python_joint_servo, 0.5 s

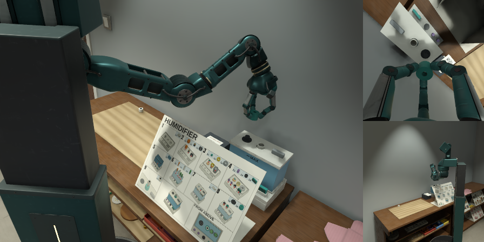R joints 70 63 67 -27 -99 -146, 233 -574 297, 0 1 -100, 43 90 1, 29, tips 0 -20 152, 22 13 151, -20 12 152. Torso joints 659. Base. Camera -594 -321 752, 85 1 -52, 4 -100 5
arm.servo_j([1.227, 1.094, 1.169, -0.475, -1.720, -2.555])
arm.gripper.move(0.029)
arm.move_thumb(0.000, -0.020, 0.152)
arm.move_index(0.022, 0.013, 0.151)
arm.move_middle(-0.020, 0.012, 0.152)
torso.move(0.659)
base.move(0.000, 0.000, 0.000)

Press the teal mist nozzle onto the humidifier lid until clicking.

arm.servo_j([1.313, 1.073, 0.926, -0.478, -1.478, -2.427])
arm.gripper.move(0.014)
arm.move_thumb(0.000, -0.007, 0.146)
arm.move_index(0.005, 0.003, 0.143)
arm.move_middle(-0.004, 0.000, 0.143)
